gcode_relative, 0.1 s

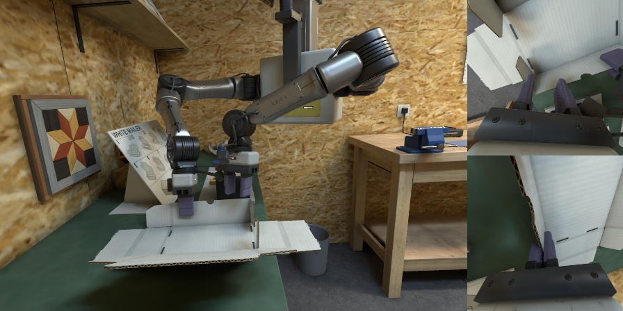R 614 -120 43, 23 14 -96, 81 53 26, 2. L 551 12 103, 18 1 -98, 2 -100 -1, 36. Base. Camera 1082 357 343, -81 -54 -22, -54 84 -6

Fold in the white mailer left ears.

T1 G91 G1 X0.0 Y0.0 Z0.0 A0.0 B0.0 C0.0 S0.0
T2 G91 G1 X-2.3 Y-3.1 Z-0.9 A2.1 B0.3 C-6.3 S36.2
